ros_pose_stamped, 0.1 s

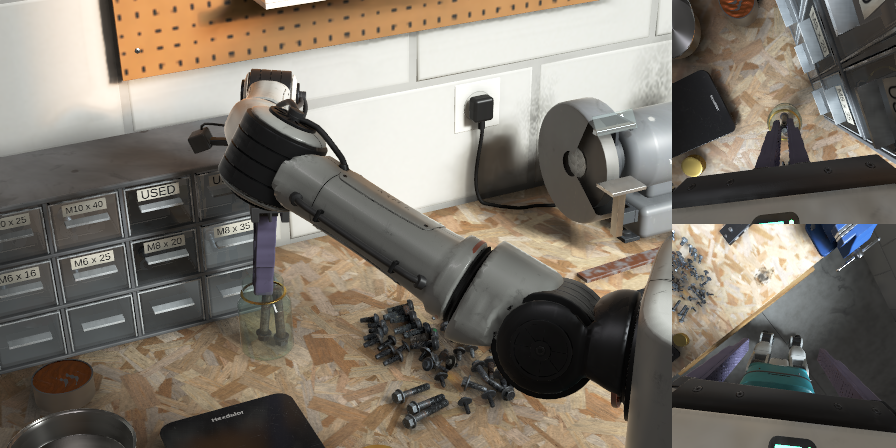R 305 7 1206, 0 0 -100, 0 -100 0, 128. L 358 680 1005, -6 8 -99, 87 50 -1, 12. Camera -770 90 1750, 81 35 -46, 38 -93 -4
right_pose: {position: {x: 0.3047, y: 0.0066, z: 1.2062}, orientation: {x: -1.000, y: 0.000, z: 0.000, w: 0.001}}
right_gripper: {position: 0.1280}
left_pose: {position: {x: 0.3581, y: 0.6804, z: 1.0045}, orientation: {x: -0.501, y: -0.864, z: -0.023, w: 0.045}}
left_gripper: {position: 0.0121}

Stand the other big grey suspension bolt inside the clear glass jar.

left_pose: {position: {x: 0.3582, y: 0.6805, z: 0.9977}, orientation: {x: -0.501, y: -0.864, z: -0.023, w: 0.045}}
left_gripper: {position: 0.0094}
